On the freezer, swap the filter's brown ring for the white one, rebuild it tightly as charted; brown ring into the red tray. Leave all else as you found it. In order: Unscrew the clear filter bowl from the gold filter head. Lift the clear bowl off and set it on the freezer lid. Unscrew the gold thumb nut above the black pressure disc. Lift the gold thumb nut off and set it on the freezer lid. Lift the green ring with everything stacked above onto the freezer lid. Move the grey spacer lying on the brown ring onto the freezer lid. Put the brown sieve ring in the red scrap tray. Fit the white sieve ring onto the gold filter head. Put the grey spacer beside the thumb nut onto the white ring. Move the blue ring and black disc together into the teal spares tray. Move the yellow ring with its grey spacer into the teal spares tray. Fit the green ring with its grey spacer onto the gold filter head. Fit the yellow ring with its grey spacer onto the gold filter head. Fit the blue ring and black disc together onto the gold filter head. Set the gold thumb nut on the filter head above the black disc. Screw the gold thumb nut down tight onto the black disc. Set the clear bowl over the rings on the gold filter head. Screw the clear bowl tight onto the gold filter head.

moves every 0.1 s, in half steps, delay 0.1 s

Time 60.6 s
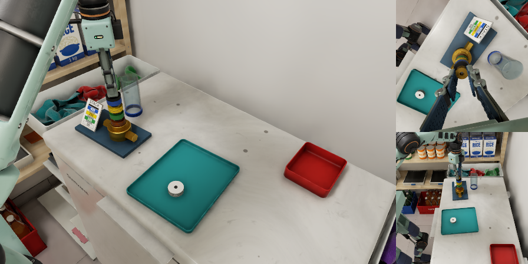C541 R444605412501600500465500594023e472503335

R498500499498390501500
R498494499498432501500
R498490499498474499500
R499492498
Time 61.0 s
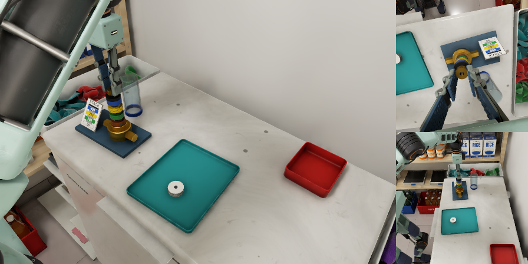C541 R444604412500600500416501554023e478507336

hold
hold
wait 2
R500494500
R504486501500506500500
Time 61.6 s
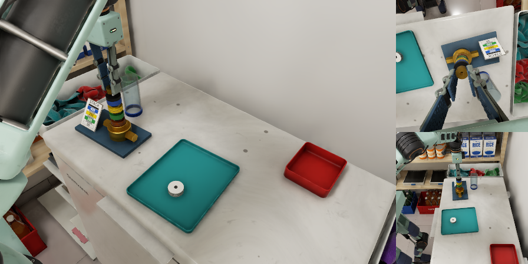C541 R444603412501600500416501554023e478507335

R519472514500536500500
R539466525500570500500
R554488538502594501500
R564522545502602501500
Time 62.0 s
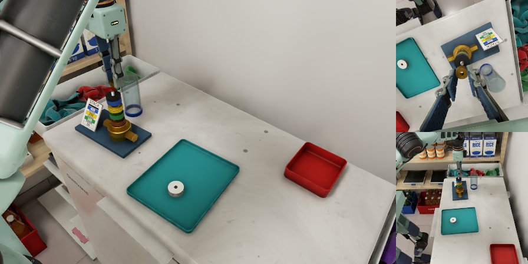C541 R448598415501600499433501574023e476505335

R562550544500604500500e501534534
R559566541501606498500e500538535
R549576534503606497500e497536534
R538582529503606497500
